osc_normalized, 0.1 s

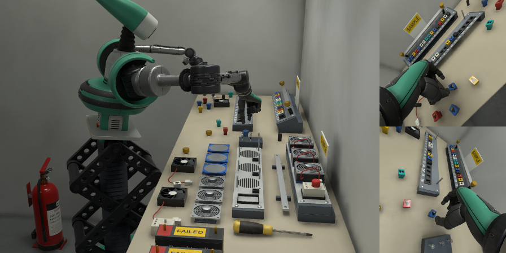R 512 -130 940, 1 1 -100, 76 65 1, 22, tips 15 21 124, 15 73 126, 6 43 74, -10 40 66, -21 39 60. L 503 320 942, 1 0 -100, -77 64 -1, 16, tips 15 -25 125, 15 -69 126, 6 -43 75, -10 -40 66, -22 -39 60. Base. Camera -239 -1830 1509, 27 91 -31, 96 -29 -1

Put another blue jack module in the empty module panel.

[0.001, 0.000, -0.027, 0.000, 0.000, 0.000, 0.54, 0.000, 0.000, 0.000, 0.000, 0.000, 0.000, 0.000, 0.000, 0.000, 0.000, 0.000, 0.000, 0.000, 0.000, 0.000, 0.001, 0.001, -0.029, 0.000, 0.000, 0.000, 0.67, 0.000, 0.000, 0.000, 0.000, 0.000, 0.000, 0.000, 0.000, 0.000, 0.000, 0.000, 0.000, 0.000, 0.000, 0.000, 0.000, 0.000, 0.000]
